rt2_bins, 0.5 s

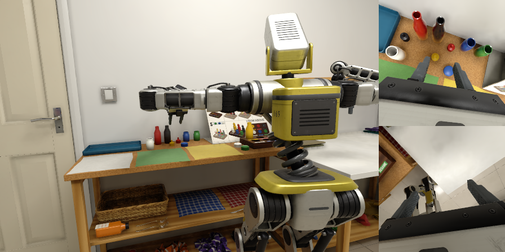R 260 -360 192, 0 0 -100, -26 -97 0, 110. L 477 436 150, 54 17 -82, 31 -95 0, 53. Base. Camera -730 395 301, 99 -3 -15, -4 -100 -4

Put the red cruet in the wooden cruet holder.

0 128 128 128 128 128 128 0 155 195 113 128 128 135 133 128 128 128
